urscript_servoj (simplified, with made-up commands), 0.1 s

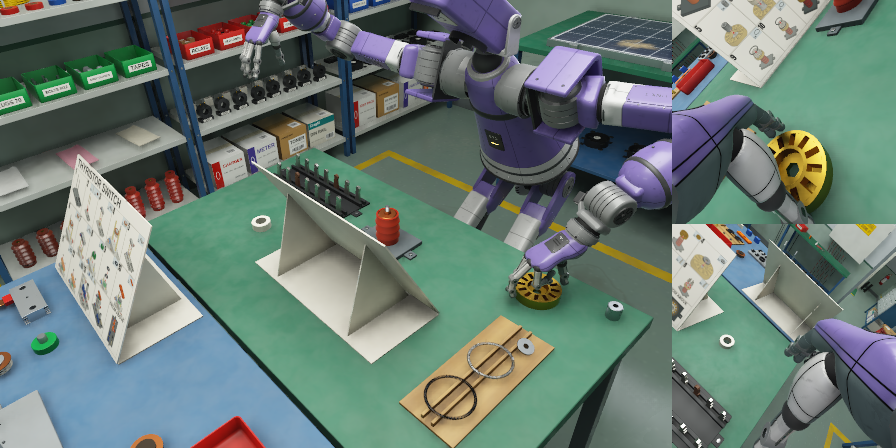R joints 138 83 -62 88 96 -97 -6, 445 -466 337, 0 0 -100, 97 25 0, 96, tips 15 -12 123, 21 106 124, 4 106 125, -13 107 122. L joints 95 107 -86 128 91 -32 -13, 365 358 27, 0 0 -100, -86 51 0, 96, tips 15 12 123, 24 -106 124, 7 -106 125, -10 -40 66. Torso joints 338. Base. Camera 1175 740 794, -49 -65 -58, -76 64 -7
right: servoj([2.4133, 1.4487, -1.0768, 1.5389, 1.6738, -1.6988, -0.1078])
right: rq_move(0)
right: set_thumb([0.015, -0.012, 0.123])
right: set_index([0.021, 0.106, 0.124])
right: set_middle([0.004, 0.106, 0.125])
right: set_ring([-0.013, 0.107, 0.122])
left: servoj([1.6616, 1.8668, -1.4928, 2.2331, 1.5892, -0.5529, -0.2347])
left: rq_move(0)
left: set_thumb([0.015, 0.012, 0.123])
left: set_index([0.024, -0.106, 0.124])
left: set_middle([0.007, -0.106, 0.125])
left: set_ring([-0.010, -0.040, 0.066])
set_torso([0.338])
set_base([0.000, 0.000, 0.0000])

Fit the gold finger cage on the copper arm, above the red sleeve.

left: servoj([1.6529, 1.8583, -1.5021, 2.2276, 1.5730, -0.5377, -0.2276])
left: set_thumb([0.015, 0.013, 0.123])
